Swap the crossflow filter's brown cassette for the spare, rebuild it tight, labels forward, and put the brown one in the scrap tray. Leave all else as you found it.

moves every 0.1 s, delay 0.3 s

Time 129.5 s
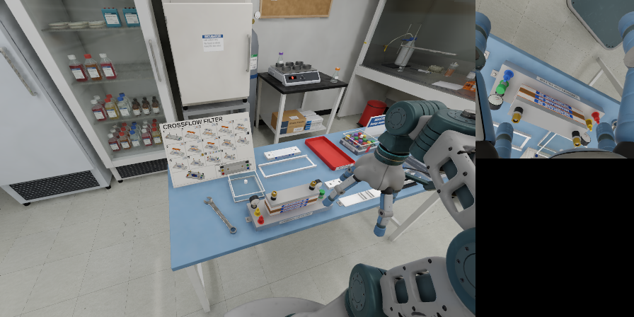C540 R587613329500600500400500495161t500407658i593500658m500593658r407500658e573557260 E497540

hold
R500498500
R500492500e500492500
R500483500e500483500
R500476500e501478500
R500472500e502478499
R500473500e502478499
R499476500e500478500
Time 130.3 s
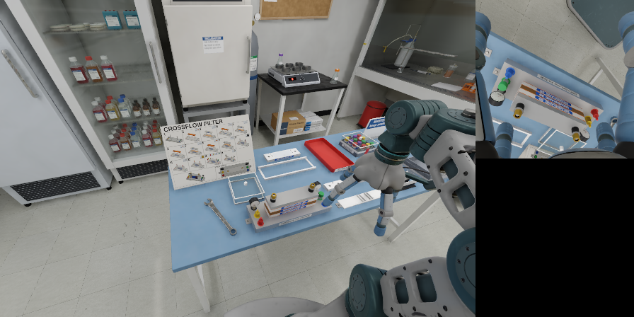C540 R587613329500600500400500495161t500407658i593500658m500593658r407500658e573558260 E497540

R500478499e499478501
R500479499e499478501
R500480500e499477501
R500483500e498477501
R500490500e498484502
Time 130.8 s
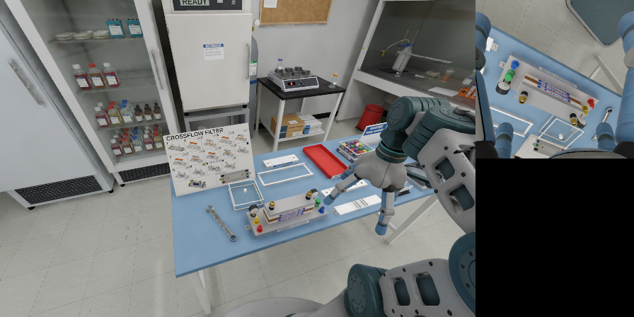C540 R587612329500600500400500495161t500407658i593500658m500593658r407500658e573559259 E497540

Re499493502
hold
R500499500
hold
hold
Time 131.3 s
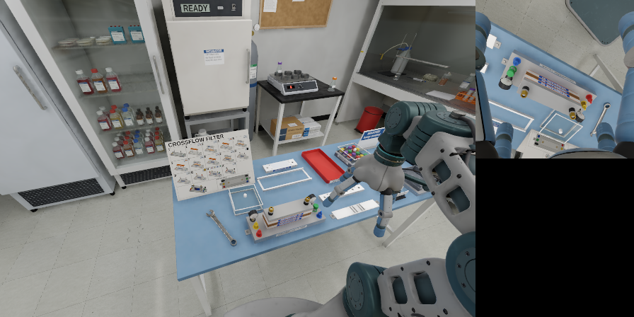C540 R587614329500600500400500495161t500407658i593500658m500593658r407500658e573557259 E497540

B500500498
B500500491
B500500481
B500500471
B500500462
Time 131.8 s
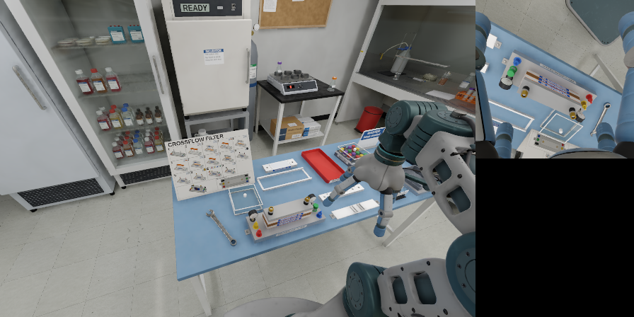C540 R587614329500600500400500495161t500407658i593500658m500593658r407500658e572558259 E497540

B500500454
B500500447
R501500499 B500500440
B500500434
B500500429
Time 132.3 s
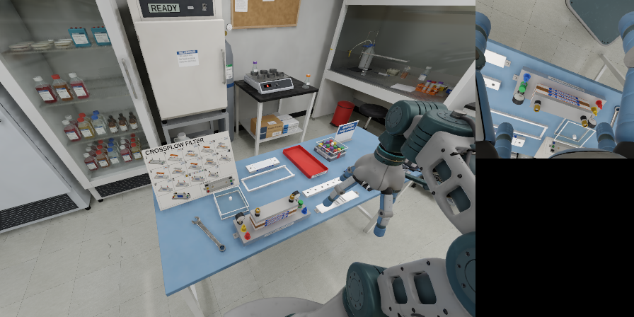C540 R587614329500600500400500495161t500407658i593500658m500593658r407500658e572558260 E497540

B500500425
B500500422
B500500420
B500500419
B500500420
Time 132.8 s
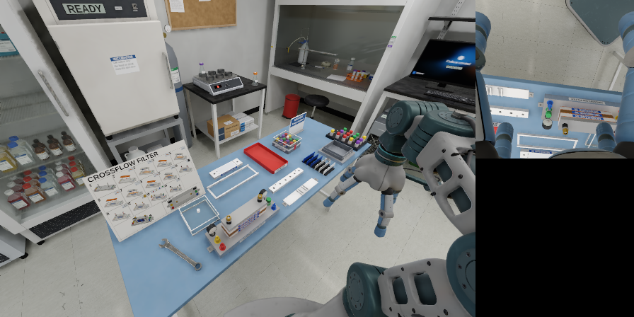C540 R587614329500600500400500495161t500407658i593500658m500593658r407500658e572558260 E497540

B500500422
B500500426
B500500430
B500500435
B500500441
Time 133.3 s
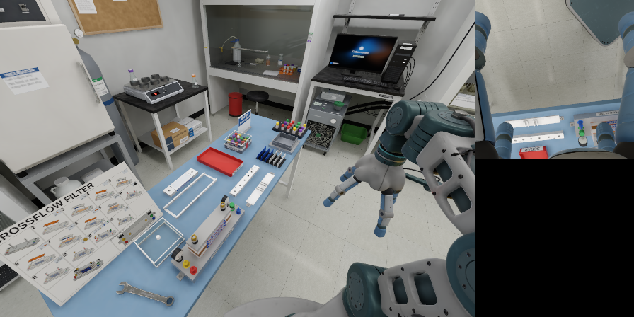C540 R587614329500600500400500495161t500407658i593500658m500593658r407500658e572558260 E497540

B500500448
B500500456
B500500464
B500500474
R499500501 B500500483
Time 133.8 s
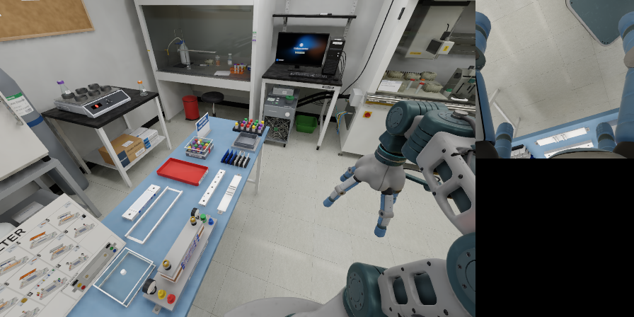C540 R587614329500600500400500495161t500407658i593500658m500593658r407500658e572558259 E497540

B500500493
B505500498
B515500500
B527500500
B538500499
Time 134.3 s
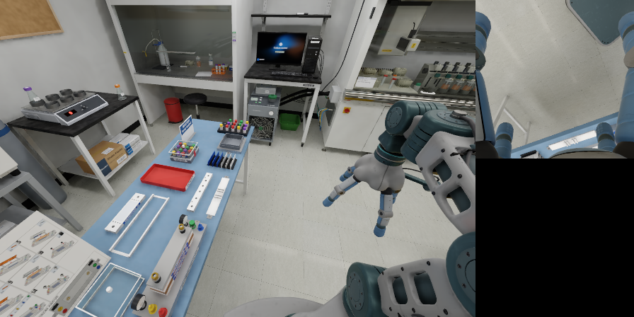C540 R587614329500600500400500495161t500407658i593500658m500593658r407500658e573558259 E497540

B548500498
B556500498
B561500498
B563500497
B563500497
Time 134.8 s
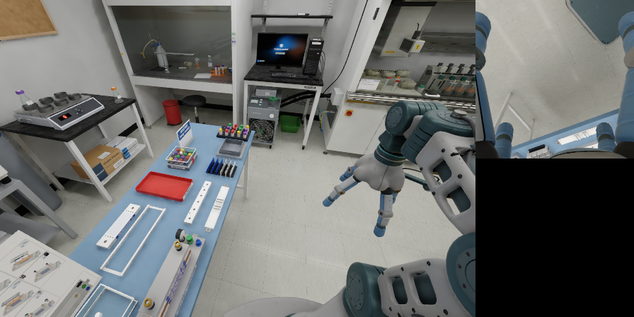C540 R587614329500600500400500495161t500407658i593500658m500593658r407500658e573558256 E497540

B561500497
B556500497
B548500498
B539500498
B528500499
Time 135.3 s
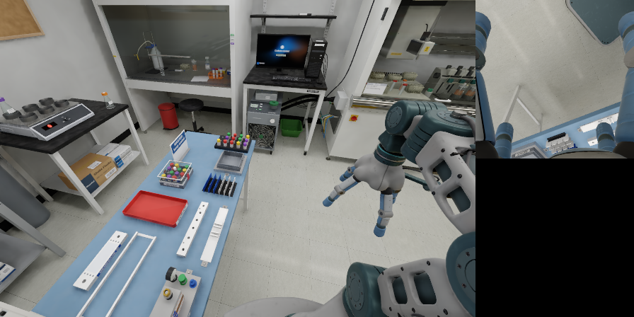C540 R587614329500600500400500495161t500407658i593500658m500593658r407500658e573558256 E497540

B516500499
R500499498 B505500502
B500500510
B499500524
R499500501 B500500538
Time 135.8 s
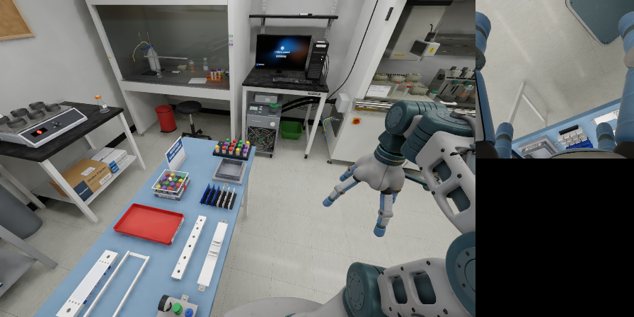C540 R587614329500600500400500495161t500407658i593500658m500593658r407500658e573558258 E497540

B500500550
R499500500 B500500559
R499500500 B500500566
B500500571
B500500574
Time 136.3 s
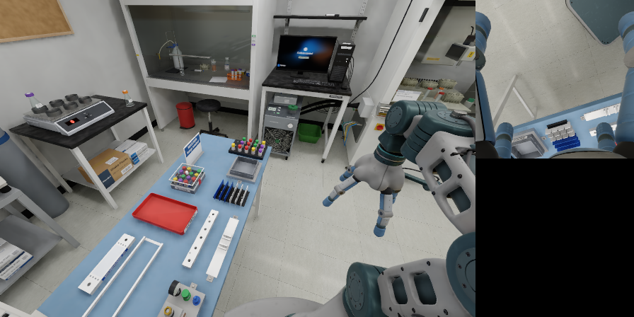C540 R587614329500600500400500495161t500407658i593500658m500593658r407500658e573558258 E497540

B500500575
B500500572
B500500567
B500500560
B500500552
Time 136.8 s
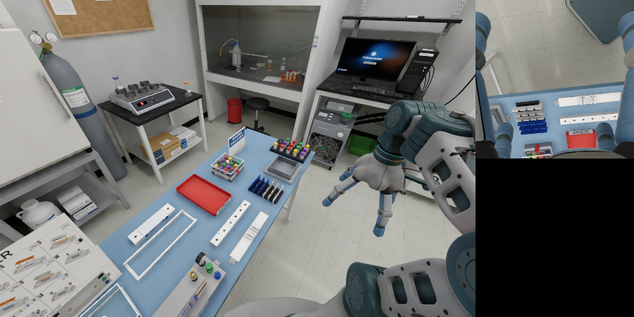C540 R587614329500600500400500495161t500407658i593500658m500593658r407500658e573558258 E497540

B500500541
B500500528
R501500500 B500500514
hold
hold
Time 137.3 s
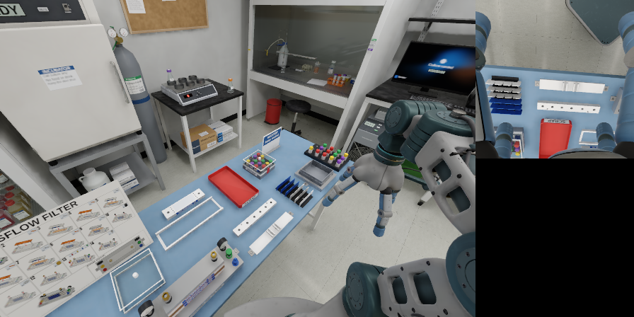C540 R587614329500600500400500495161t500407658i593500658m500593658r407500658e573558259 E497540

hold
hold
E502501
E518509
E546523
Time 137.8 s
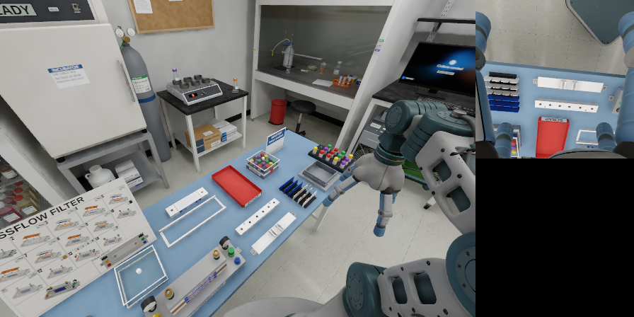C540 R587614329500600500400500495161t500407658i593500658m500593658r407500658e573558259 E497540

E580539
E608553
E622560
E620559
E602550
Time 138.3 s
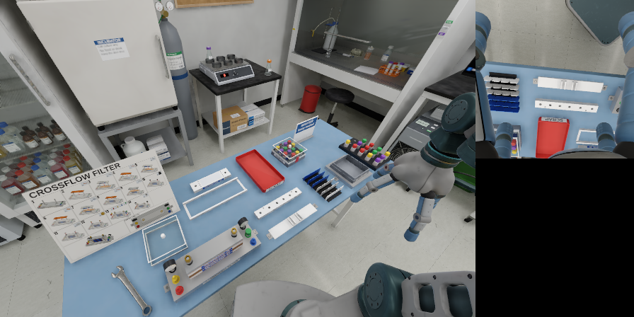C546 R608611308500600500402500517161t500407658i593500658m500593658r407500658e579555243 E510546

E569534
hold
hold
hold
hold
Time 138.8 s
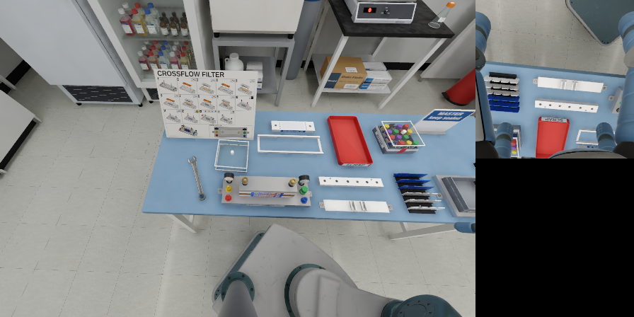C562 R636604242500600500425500566161t500407658i593500658m500593658r407500658e577548202 E542561

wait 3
R498501504500499500500
R492505515500496500500
R481511533500490500500
R467518550500483500500
R452524559500478500500e514502499
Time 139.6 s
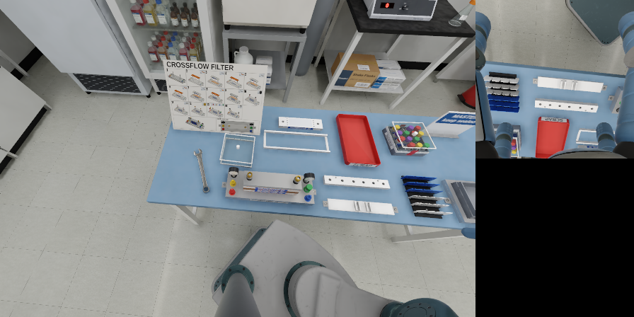C563 R636604239500600500426500568161t500407658i593500658m500593658r407500658e576548200 E543562

R439529557500476500500e519502499
R432530547501475500500e521504502
R434528535501476501500e520504504
R442524522501479501500
R457518511501484501500
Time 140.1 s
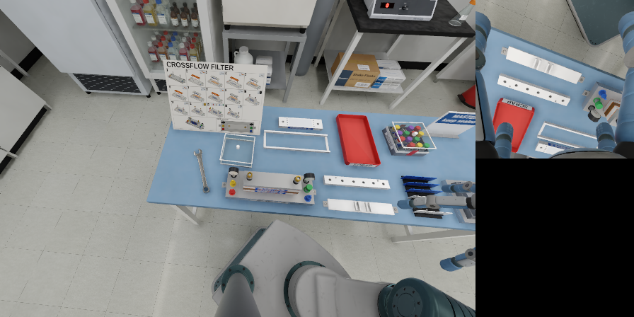C563 R616614263501600499409501543161t500407658i593500658m500593658r407500658e582549200 E543562

R476510505501491502500
R491503501500496502500
R498500500500499501500
R500500500
hold
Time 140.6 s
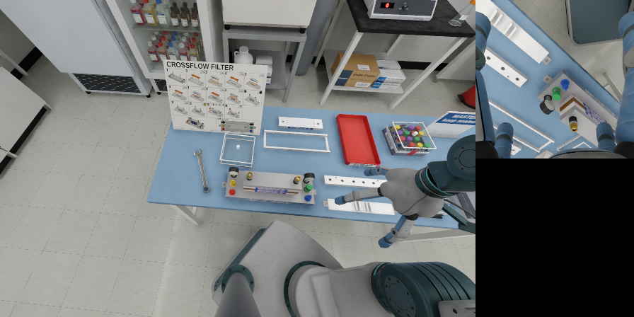C563 R590625274501600500401501511161t500407658i593500658m500593658r407500658e591551202 E543562

R499500501500503500500t500507500i493500500m500493500r507500500
R495500504500513500500t500512500i488500500m500488500r512500500
R491500507500525500500t500511500i489500500m500489500r511500500
R486500511500538500500t500511499i489500499m500489499r511500499
R482499514500547500500t500511500i489500500m500489500r511500500
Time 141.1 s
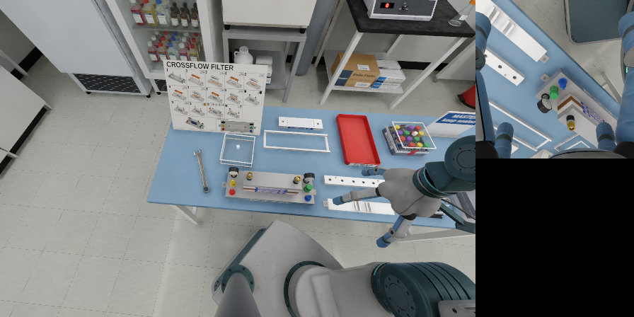C563 R590626274500600500401500512161t500408658i592500658m500592658r408500658e591551203 E543562

R481500515500552501500t500511500i489500500m500489500r511500500
R481500515500554501500t500512500i488500500m500489500r512500500
R481500515500554501500t500512500i489500500m500489500r511500500
R480500515500553500500t500512500i489500500m500489500r511500500
R480500515500553500500t500512500i489500500m500489500r511500500
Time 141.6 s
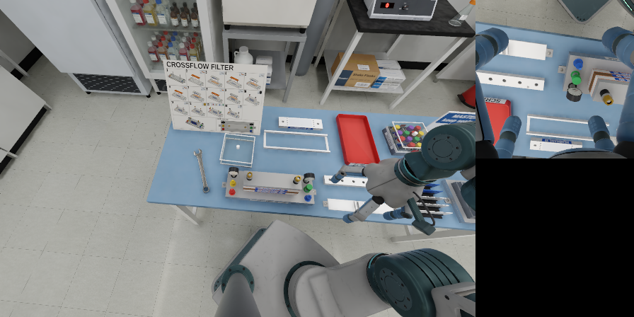C563 R582625280500600500432500574127t500428658i574500658m500574658r426500658e593550209 E543562

R481500515501554501500t500512500i489500500m500489500r511500500
R481500515501554501500t500512500i488500500m500489500r512500500
R481500515500554501500t500512500i488500500m500488500r512500500
R480500515500553500500t500512500i488500500m500488500r512500500
R481500515500553500500t500512500i487500500m500487500r513500500
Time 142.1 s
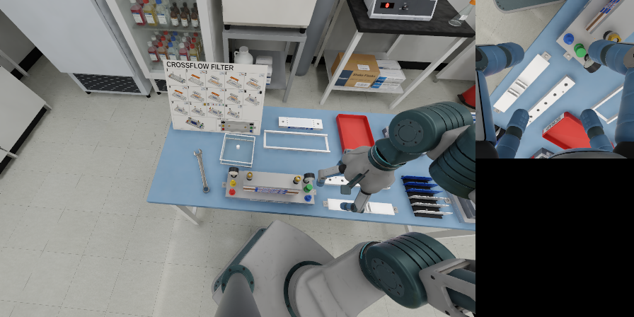C563 R572625288500600500524500597093t500446658i558500658m500558658r442500658e593549220 E543562

R481500515500554501500t500513500i487500500m500487500r513500500e494495521
R481501515500554501500t500511500i487500500m500487500r513500500
R481506515500554500500t500506500i488500500m500487500r512500500
R481513515500552500500t500503500i494500500m500494500r506500500
R483528513501544500500i498500499m500498499r502500499
